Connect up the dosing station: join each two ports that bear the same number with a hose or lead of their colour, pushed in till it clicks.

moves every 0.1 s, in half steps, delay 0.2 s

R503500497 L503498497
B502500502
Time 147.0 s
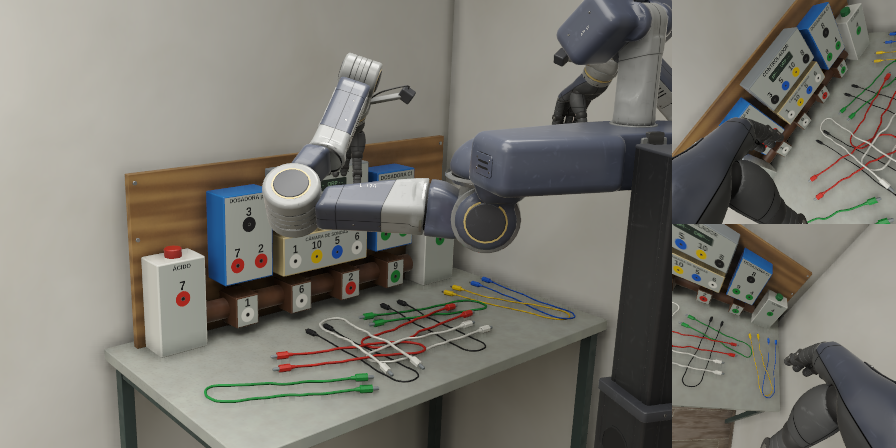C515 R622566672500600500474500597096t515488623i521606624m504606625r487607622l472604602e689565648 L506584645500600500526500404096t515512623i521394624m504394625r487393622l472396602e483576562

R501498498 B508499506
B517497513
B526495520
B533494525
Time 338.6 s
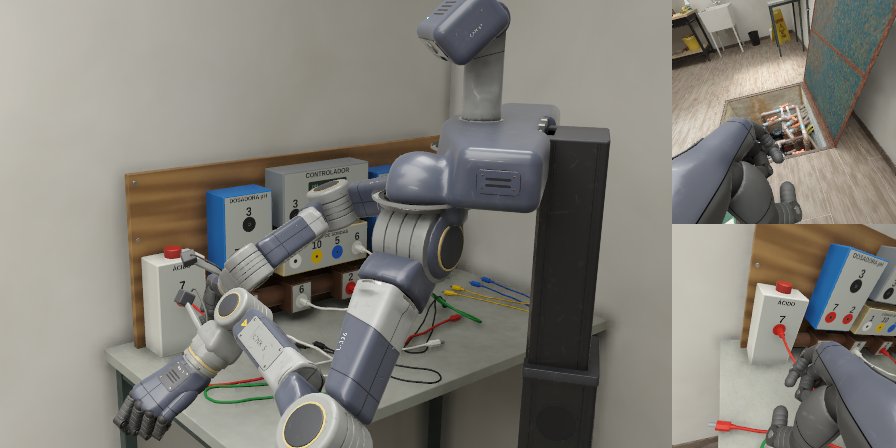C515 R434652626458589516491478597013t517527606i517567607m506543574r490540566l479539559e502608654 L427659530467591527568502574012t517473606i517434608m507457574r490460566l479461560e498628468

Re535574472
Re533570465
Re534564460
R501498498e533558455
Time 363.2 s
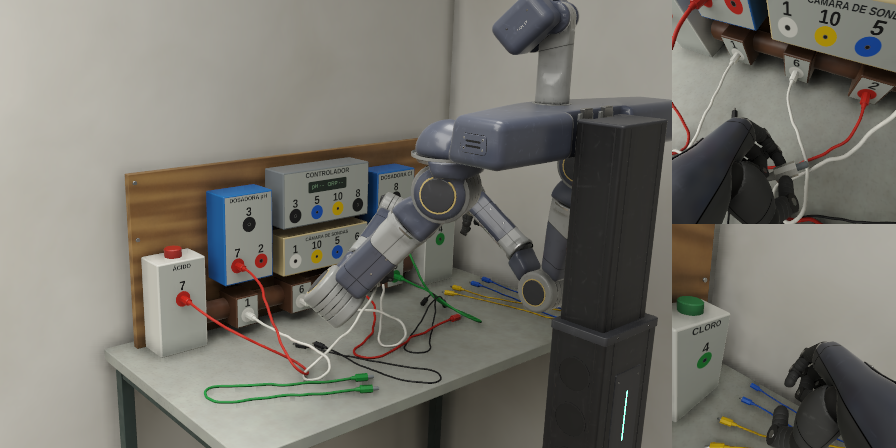C515 R590643765494589546565469569012t517528606i517567608m506543574r490540566l479539559e616651672 L522659700538583541592460497003t518466606i518442608m507454562r490457555l478458550e500633611

L426486519505446478500e500494513
L425488520508448478500e498494511
L426490521510450479500e497494513
L433494527510458485500e496490517
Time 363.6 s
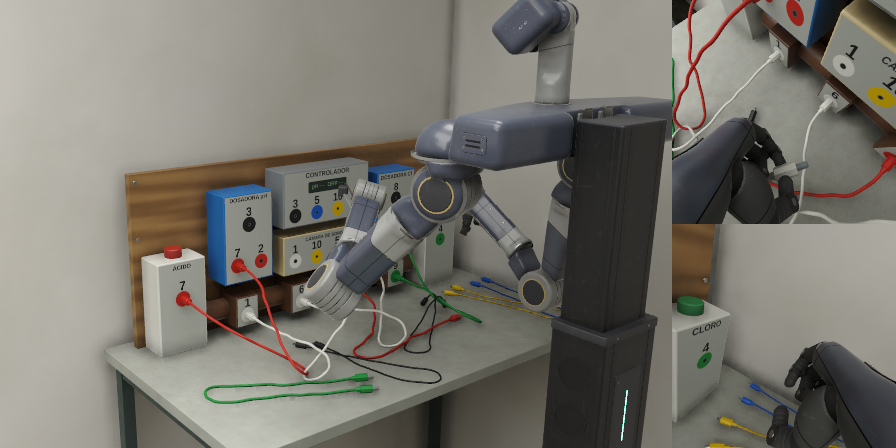C515 R590642765494588546565469569012t517528606i517567608m506543574r490540566l479539559e616651672 L506655705531576557577445531003t518466606i518442608m507454562r490457555l478458550e500632614

L442500534508470491500
L451506539504482495500
L461512540t502484491i504517489
L471512533t502481489i504519487l500500501
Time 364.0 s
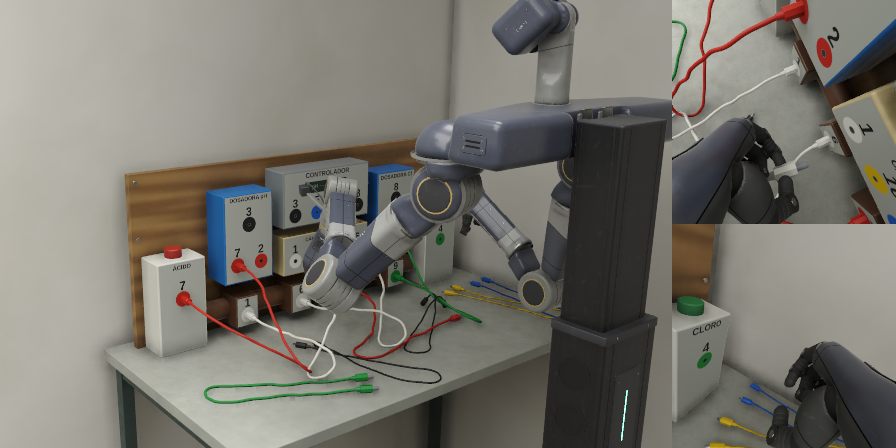C515 R589642765494588546565469569012t517528606i517567608m506543574r490540566l479539559e616651672 L491654713521569569560435546003t518466606i518442608m507454562r490457555l478458550e499629619

L483508523502500501500t503478487i505521485
L491502511t503479487
Lt502483490i504517489m500500499l500500499
Lt501486492i503515491
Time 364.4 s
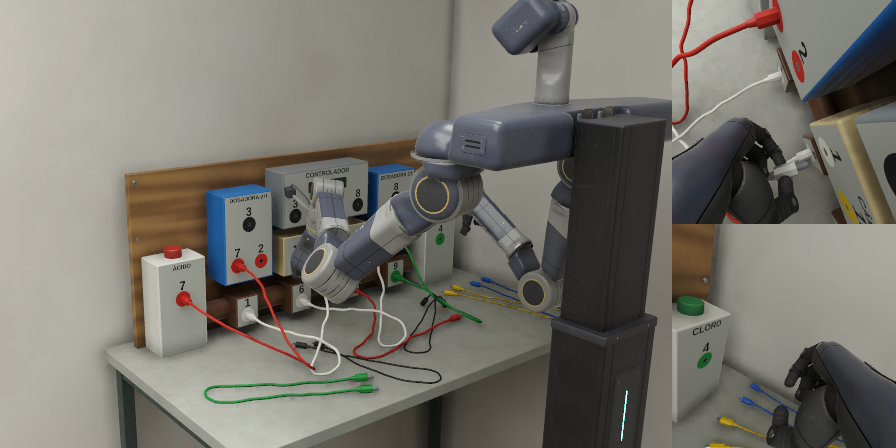C515 R590642765494589546565469569012t517528606i517567608m506543574r490540566l479539559e616651672 L485657720521569570559435547003t518466606i518442608m507454562r490457555l478458551e499626623

L501498498m500501500l501500500
hold
L499498502500496497500
L496500505500492494500
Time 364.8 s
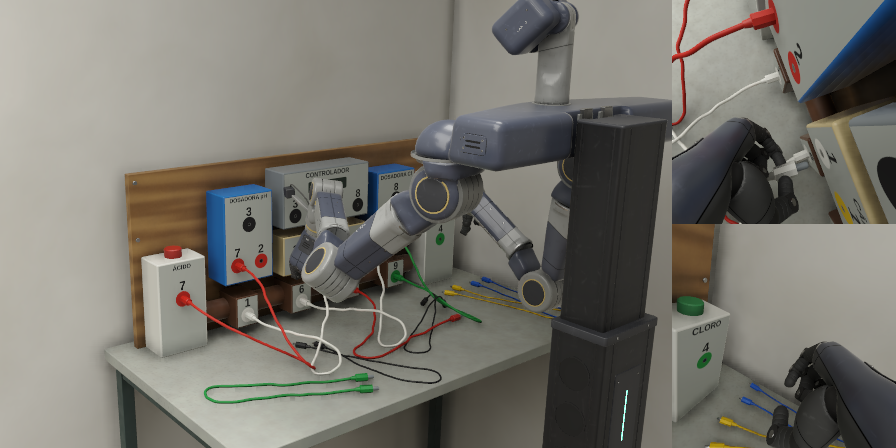C515 R590642765494588546565469569012t517528606i517567608m506543574r490540566l479539559e616651672 L485657720520569570559435547003t517466606i519442608m507455562r490457555l478458550e499626623

L494500508501488493500
L491498508501488493500
L494498508500492494500
L495498506
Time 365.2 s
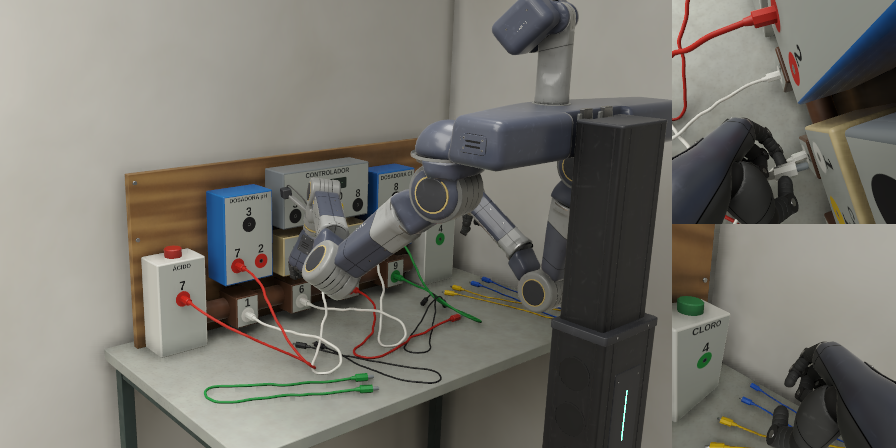C515 R590642765494589546565469569012t517528606i517567608m506543574r490540566l479539559e616651672 L484657721519568571553432551003t517466606i519441608m507455562r490457555l478458551e499625625

L496498505
L496498505
L496498505
L497498503
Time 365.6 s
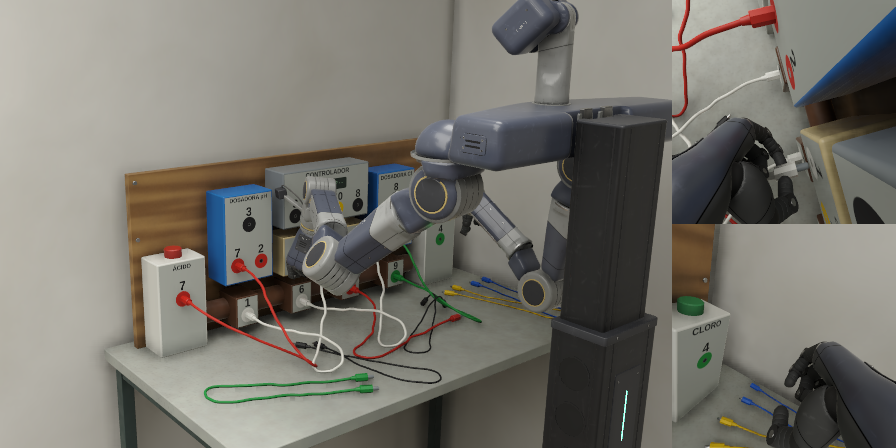C515 R590642765494588546565469569012t517528606i517567608m506543574r490540566l479539559e616651672 L482657723518568571551431552003t517466606i519441608m507455562r490457555l478458551e499624627

L496498505t502486493m500500501
L494498508t503484492i502517490
L491498511t504481489i503519487
L490498512t505478487i504522485
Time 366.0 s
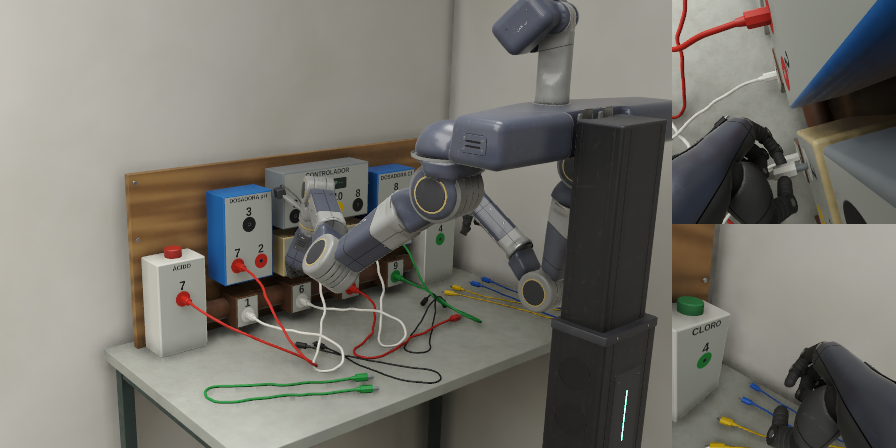C515 R590642764493588546565469569012t517528606i517567608m506543574r490540566l479539559e616651672 L481657724518568571551431552003t516466606i519441608m507455562r490457555l478458551e499623628

L491496513t506476485i504524483
Lt508473482i506526481
L491498511t507472479i507528478
L491498511
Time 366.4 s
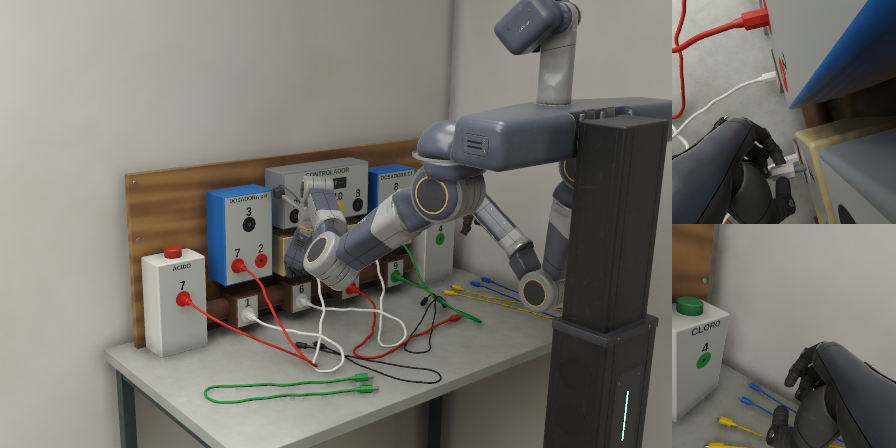C515 R590642764493588546565469569012t517528606i517567608m506543574r490540566l479539559e616651672 L481657724518568571551432552002t514465606i518442608m507455563r490457555l478458551e499622629

Li507528478
hold
L499498502e494494498
L504496493
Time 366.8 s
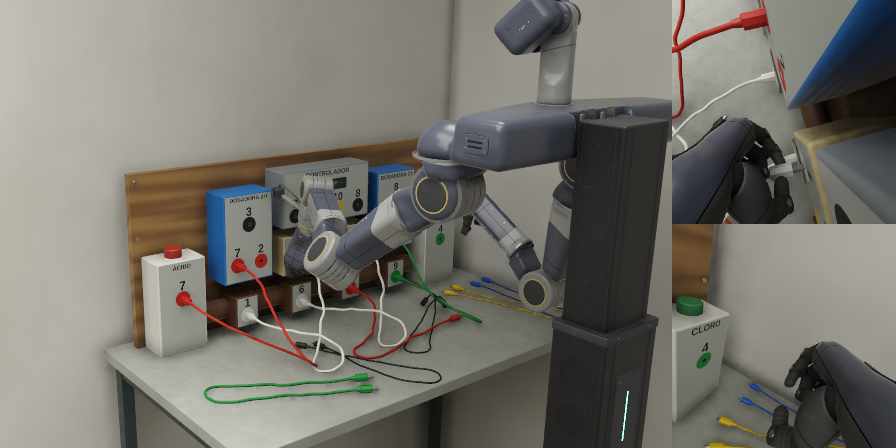C515 R590642765494588546565469569012t517528606i517567608m506543574r490540566l479539559e616651672 L481657725518568571551431552001t513464605i518441608m507455563r490457555l478458551e499622629

L509496487
L514498480
L519498477t506475482i506527480m500499499
L518498479t506479486i505524484m500499498r500499499l500500499
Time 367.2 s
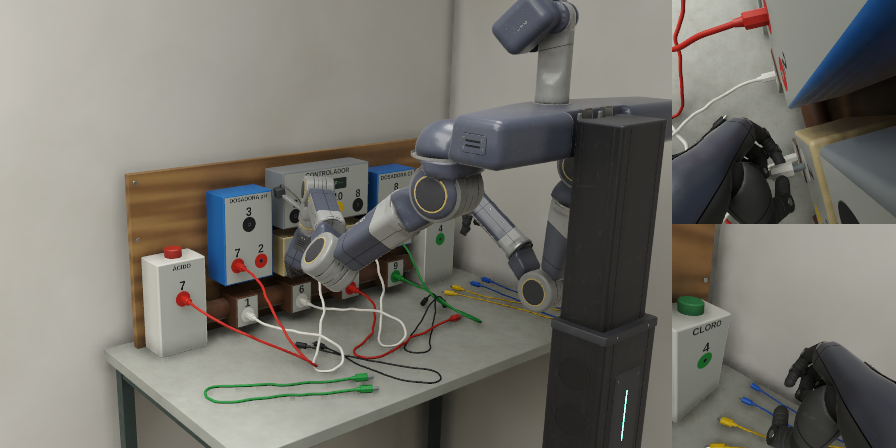C515 R589643765494589546565469569012t517528606i517567608m506543574r490540566l479539559e616651672 L482657724518567572551431552001t515464605i518441608m507455563r490457555l478458551e499624626

L512498486t505482489i504520488r500499498
Lt504487492i503517491
Li503516491r499500500
hold
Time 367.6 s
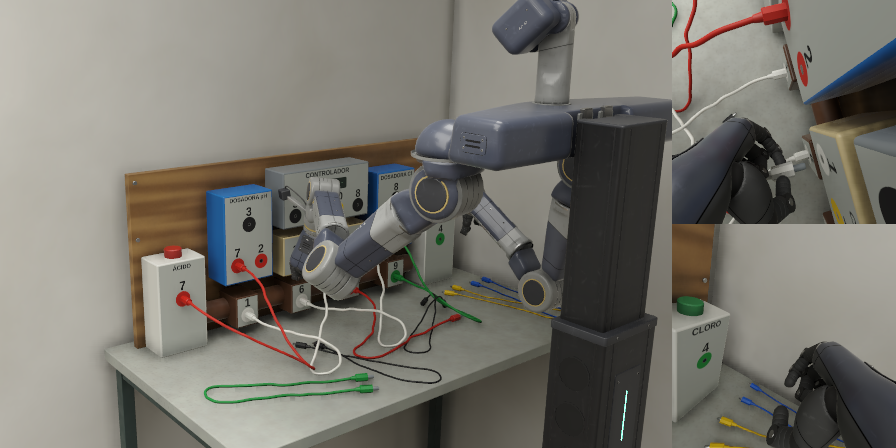C515 R590642765494588546565469569012t517528606i517567608m506543574r490540566l479539559e616651672 L485657720518567572551431552002t515465606i519441608m507454561r490456554l478458550e499626624

Lm500500501r500500501l500500501
hold
L496498502497498500500
L492498506494496498500
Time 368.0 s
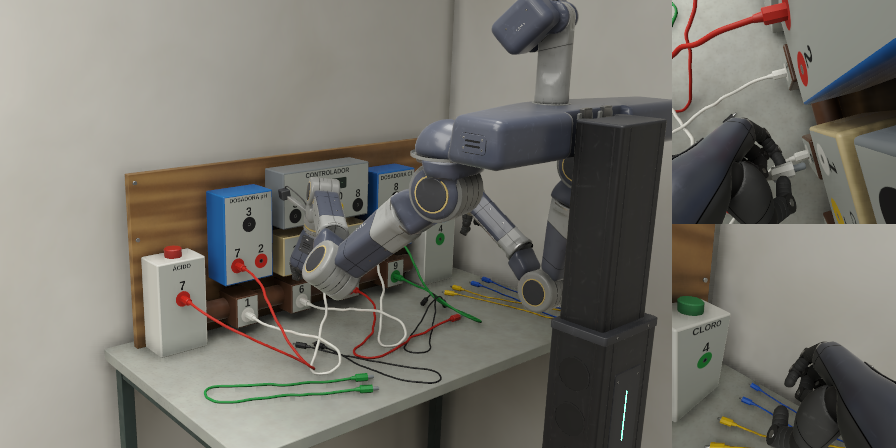C515 R590642765494589546565469569012t517528606i517567608m506543574r490540566l479539559e616651672 L484657720518568571551431552003t515465605i518441608m507454561r490456555l478458550e499626624

L491496511493496496500
L491498511493496496500
L495498509495498496500
L496498505
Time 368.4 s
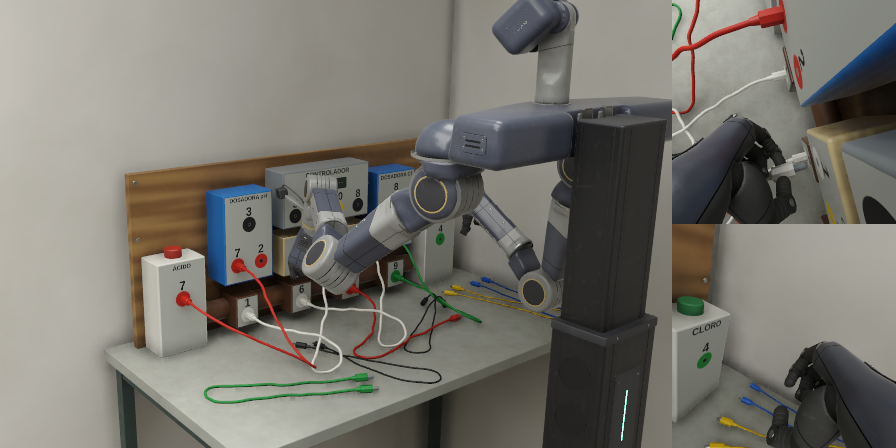C515 R590642765494588546565469569012t517528606i517567608m506543574r490540566l479539559e616651672 L482657722517570569548433556003t515465605i518441608m507454562r490456555l477458550e499622629

L497496503
L497498503
L497498503
L496498505
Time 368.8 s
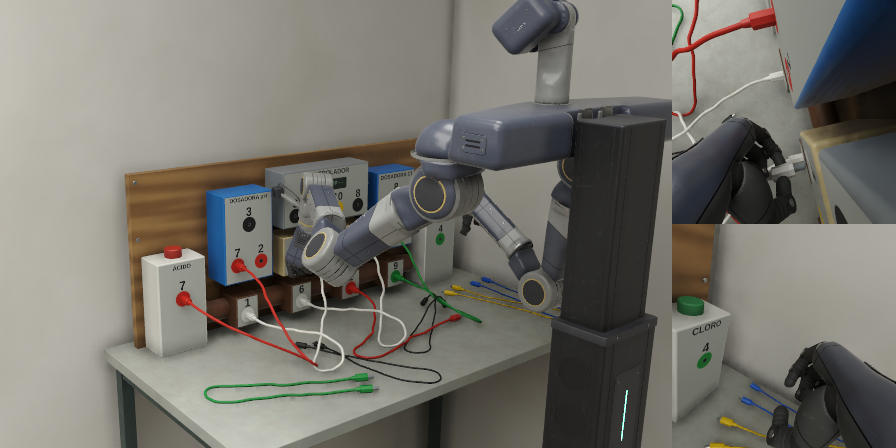C515 R590642765494588546565469569012t517528606i517567608m506543574r490540566l479539559e616651671 L481657723518571568547433557003t515465605i518441608m507454562r490456555l477458550e499620630

L495498506
L494498508t504485492i504518489m500501501
L491498511t505482490i505521487
L490498512t505479488i505523484
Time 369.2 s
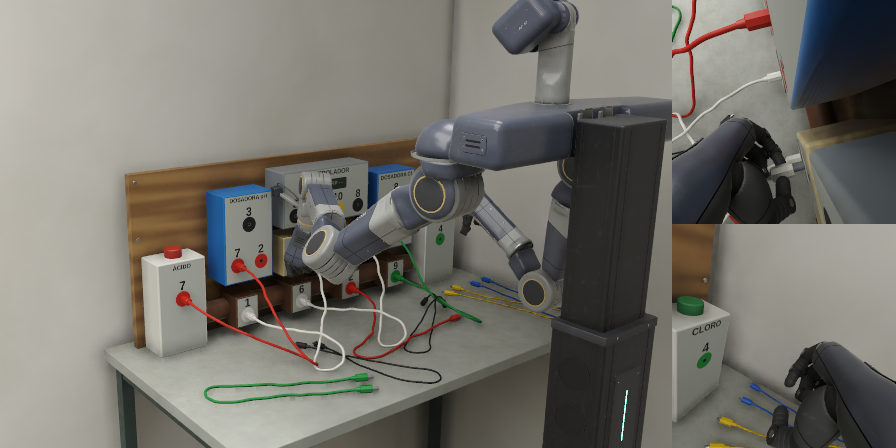C515 R590642764493588546565469569012t517528606i517567608m506543574r490540566l479539559e616651672 L481657724518571568547433558003t515465605i518441608m507454562r490456555l477458550e499620631

Lt506477486i506525482
Lt507474483i506527479
Lt508472481i507529477
Lt509472480i507529478
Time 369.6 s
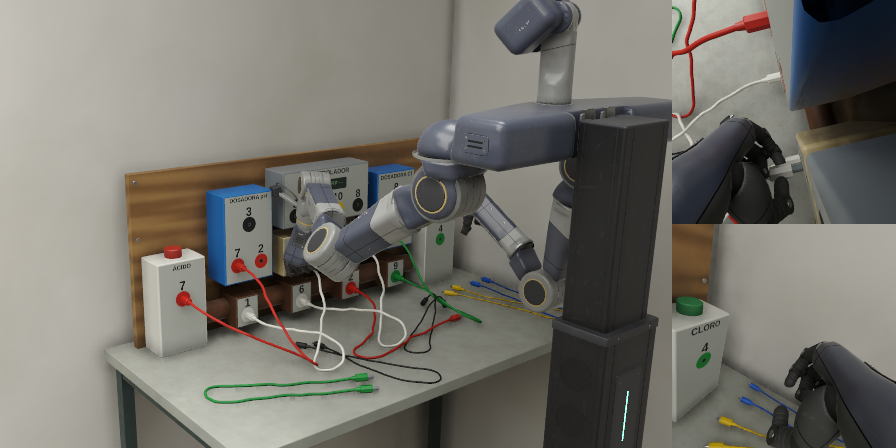C515 R590642764493588546565469569012t517528606i517567608m506543574r490540566l479539559e616651672 L480657724518571568547433558002t513465605i518441608m507455563r490456555l477458550e499619632

hold
hold
L499498502
L505498494
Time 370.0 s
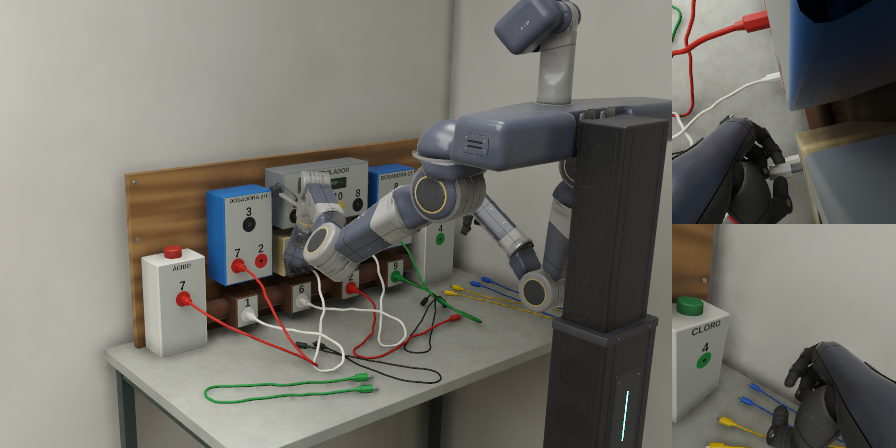C515 R590642764493588546565469569012t517528606i517567608m506543574r490540566l479539559e616651672 L480657725518571568547433558001t512464605i518440608m507455563r490456555l477458550e499619632

L510500488
L516498482
L518496479t507476483i506526481m500499499e496508483
L518496479t506480487i505523485m500499498r500499499l500500499
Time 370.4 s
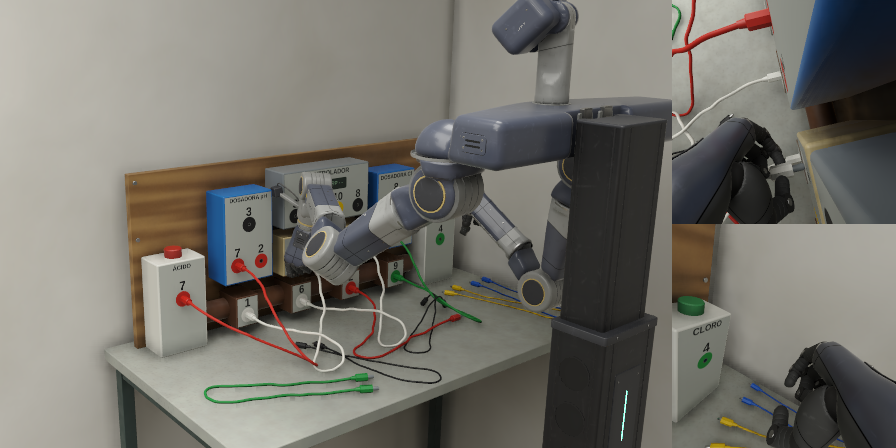C515 R589643765494589546565469569012t517528606i517567608m506543574r490540566l479539559e616651672 L481657724518571568547433557001t514464606i518440608m507455563r490456555l477458550e499622630

L509498487t505483490i504520489
Lt504487493i503516492r500500499
Lt504486492m500500501l501500500
Li503516491r500501501l501500501
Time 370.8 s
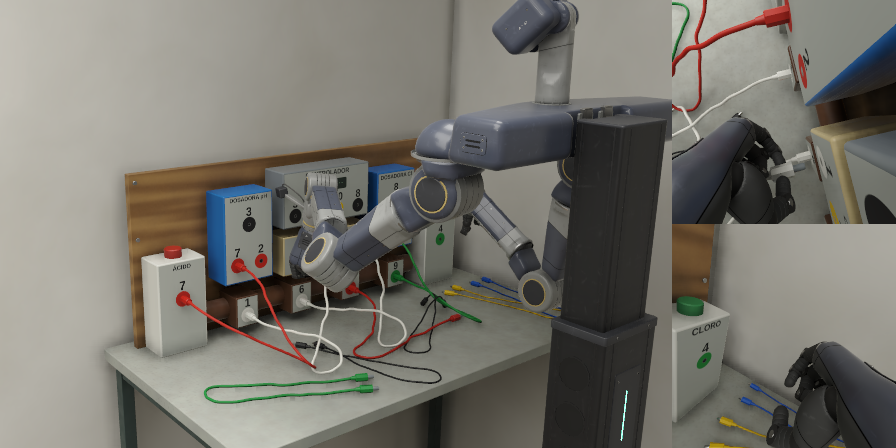C515 R590642765494588546565469569012t517528606i517567608m506543574r490540566l479539559e616651671 L484657720518571568547433557002t515465606i518441608m507454561r490456555l477458550e498623627

hold
hold
hold
hold
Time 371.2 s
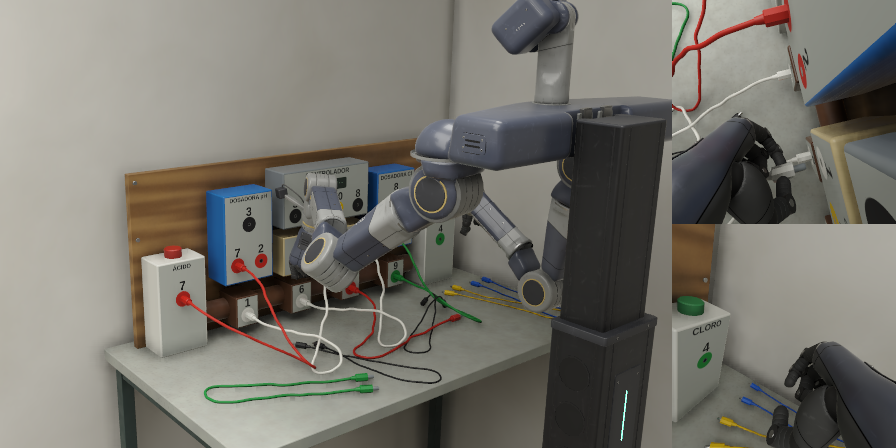C515 R590642765494588546565469569012t517528606i517567608m506543574r490540566l479539559e616651672 L484657720518571568547433557003t515465606i519441609m507454562r490457555l478458550e498623627

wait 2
R500498497501494498500
R501498496500486497500
R502496494499474492500
R502496494501462490500
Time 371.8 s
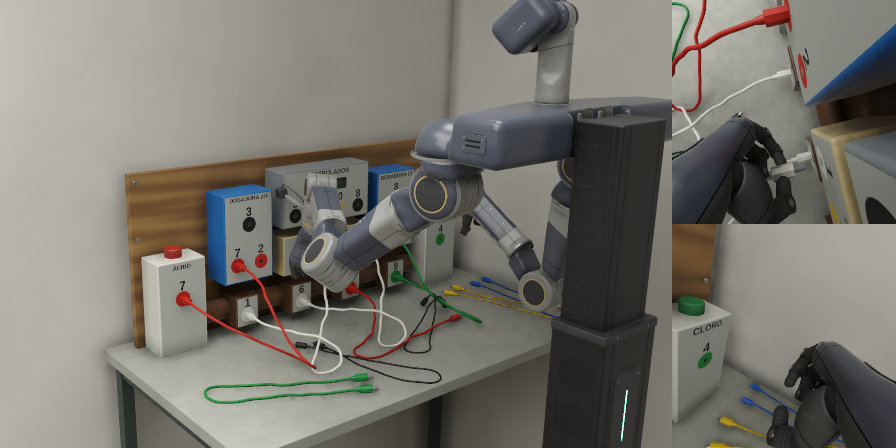C515 R589642765493588546563468571012t517528606i517567608m506543574r490540566l479539559e617651671 L484657720518571568547433557003t515466606i519441609m507454562r490457556l478458550e498623627

R501498493502456489500
R501498493503452487500
R501496493503450487500
R501496493505450488500
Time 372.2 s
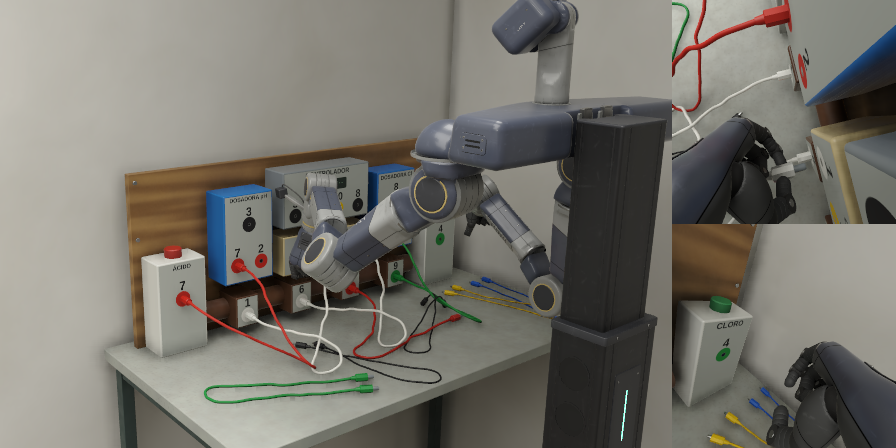C515 R589642763487589543537464586012t517528606i517567608m506543574r490540566l479539559e624653665 L484657720518571568547433557003t515466606i519441609m507454562r490457556l478458550e498623627

R501496493508450488500
R501496493509450489500
R501496490511450491500
R501498490511450491500
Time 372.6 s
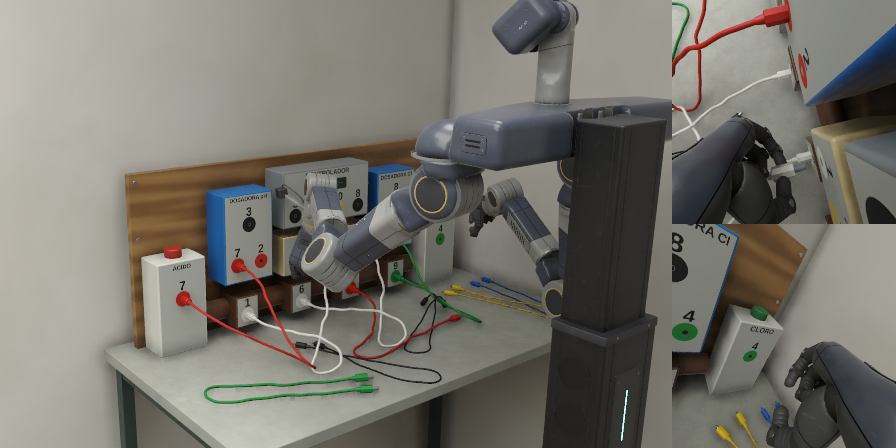C515 R589642762480589541499458591012t517528606i517567608m506543574r490540566l479539559e628653660 L484657720518571568547433557003t515466606i519441609m507454562r490457556l478458550e498623627

R501498493511450493500
R501498493511450493500
R499496492512450495500
R499496492514450496500
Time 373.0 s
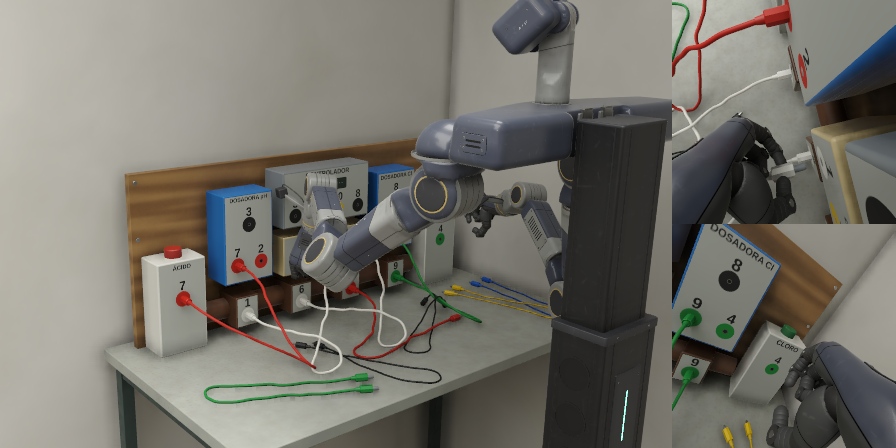C515 R589641761470587538464453580012t517528606i517567608m506543574r490540566l479539559e628653659 L484657720518571568547433557003t515466606i519441609m507454562r490457556l478458550e498623627

R499496492514450499500
R500496494513450500500
R500496494513450500500
R501496493514452502500
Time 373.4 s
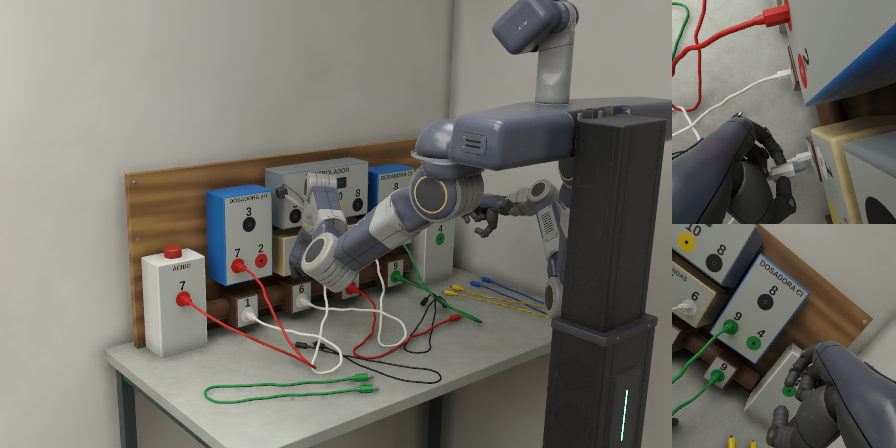C515 R588641759459585534437447557012t517528606i517567608m506543574r490540566l479539559e626653667 L484657720518571568547433557003t515466606i519441609m507454562r490457556l478458550e498623627

R501496493513456503500
R502496494510462503500
R501498496506472502500 Lt504486493i503517490m500501501
R501498496504482501500
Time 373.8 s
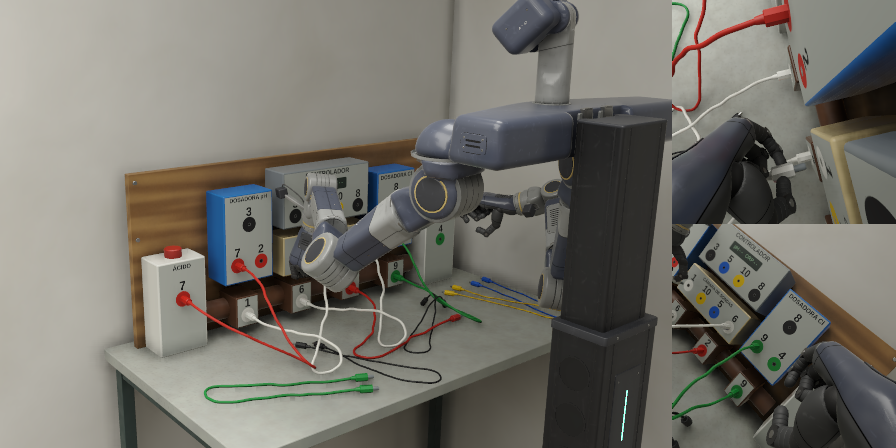C515 R588640758447581526423442527012t517528606i517567608m506543574r490540566l479539559e625651677 L484657720518571568547433557003t515466606i519441609m507454562r490457556l478458550e498623627

R500498497502490501500
hold
R500498497
hold
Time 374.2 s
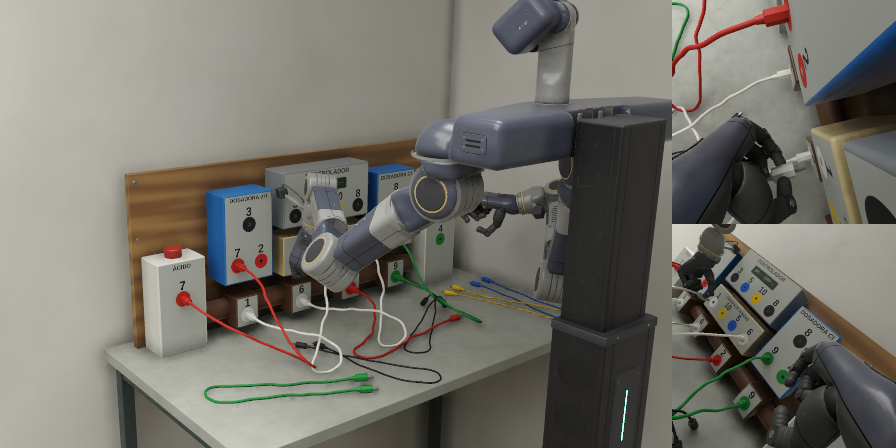C515 R587640758443580521421440516012t517528606i517567608m506543574r490540566l479539559e625650681 L484657720518571568547433557003t516466606i518442609m507455563r490457556l478458550e498623627

hold
hold
R500500497
R498500496
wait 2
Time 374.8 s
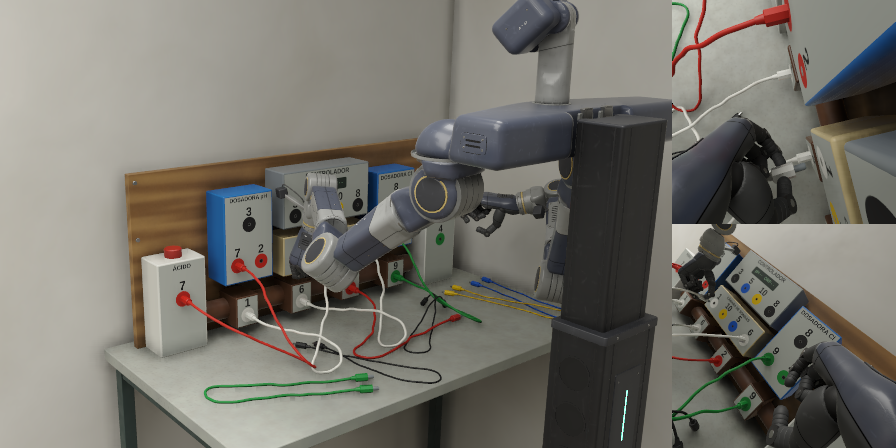C515 R587640757444580521421440516012t517528606i517567608m506543574r490540566l479539559e625650680 L484657720518571568547433557003t516466606i518442609m507455563r490457556l478458550e498623627

hold
L497498500506500505500t502485493
L493498505511498509500
L492498506512498510500
L492496506512498510500
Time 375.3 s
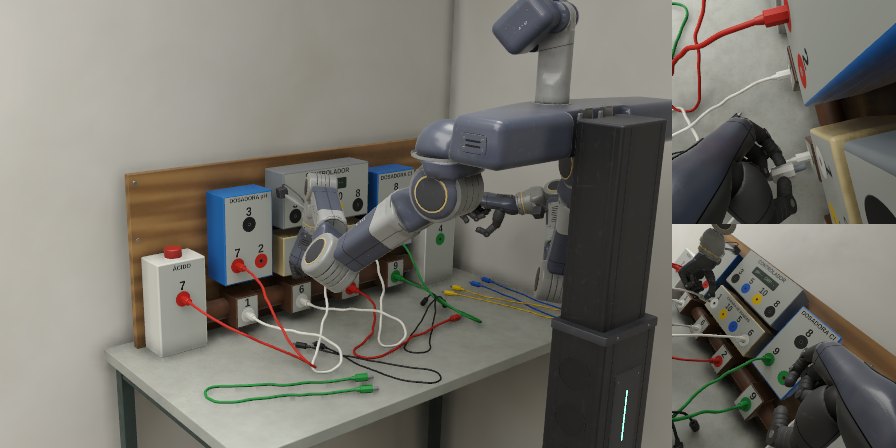C515 R587640757444580521421440516012t517528606i517567608m506543574r490540566l479539559e625650680 L483657721516569570549433555003t515466606i518442609m507455563r490457556l478458550e499624626

L495496503
L495498503
L496498505
L496498505
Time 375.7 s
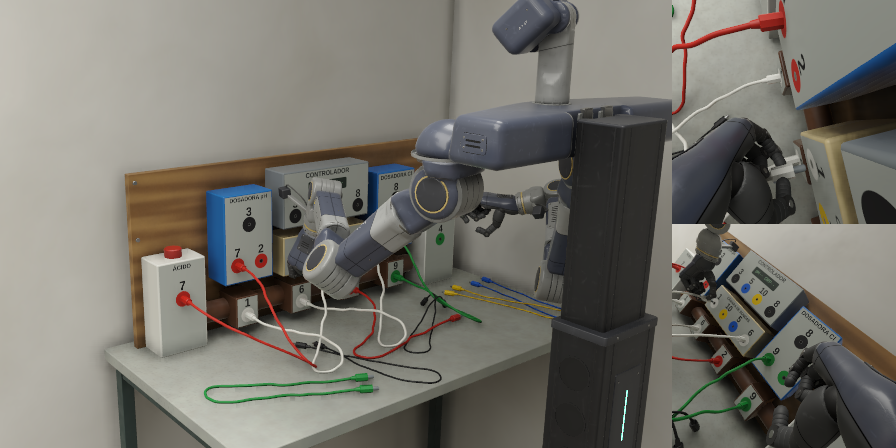C515 R587640757444580521421440516012t517528606i517567608m506543574r490540566l479539559e625650680 L482656723512566575552432552002t514466606i518442609m507455563r490457556l478458550e499625625

L497498503
L497498503
R500498497 L495498503
L492498506
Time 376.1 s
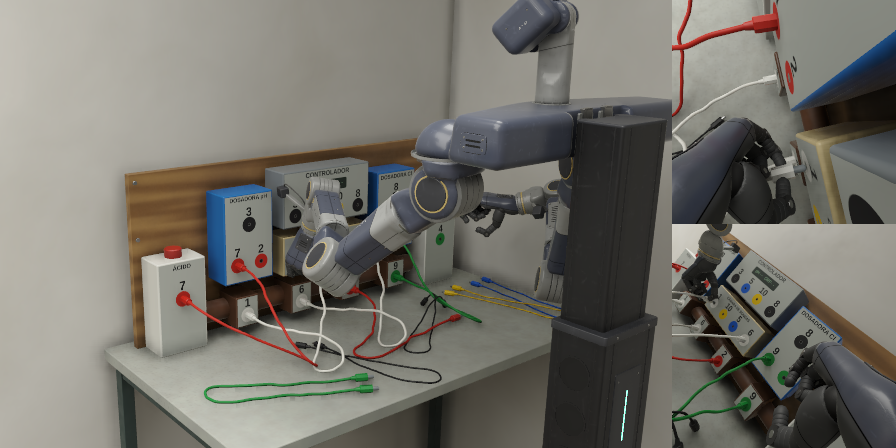C515 R587640757444580521421440516012t517528606i517567608m506543574r490540566l479539559e625650680 L481656724512566574552432552002t514466606i518442609m507455563r490457556l478458550e499624626

L492498509t505483491i504519487
L491496511t507480488i505521484
L491496511502500501500t508477486i506523482
Lt509475484i506525480
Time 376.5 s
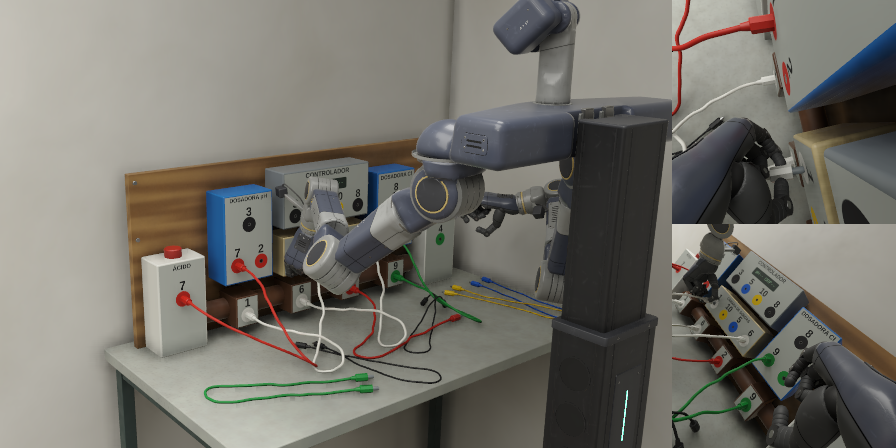C515 R587640757443580521422440516012t517528606i517567608m506543574r490540566l479539559e625650680 L480656724512566574552432552002t512466606i518442608m507455563r490457556l478458550e499624627

Lt510473481i507527477
Lt510471480i507528476
L494496508t510472479i507528477
L499496502
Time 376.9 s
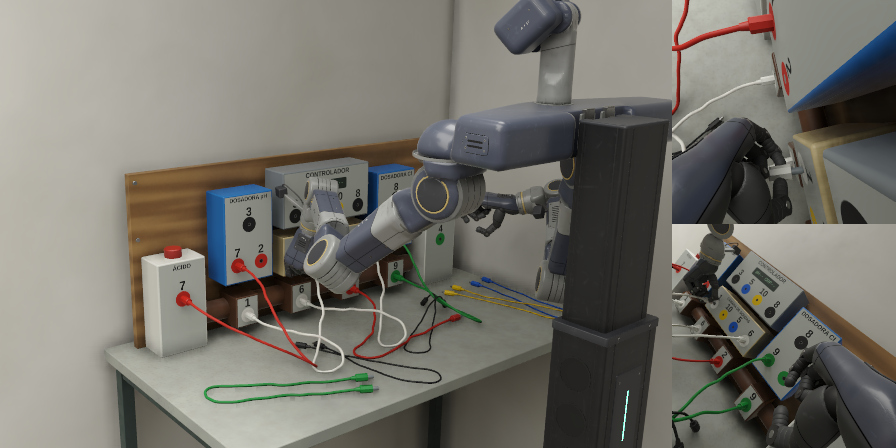C515 R587640757443580521422440516012t517528606i517567608m506543574r490540566l479539559e625650680 L480656725512566574552432552001t511465605i518441608m507455563r490457556l478458550e499624627

L505496494
L512498486
L514498480
L517498477t508475482i506527481m500499499
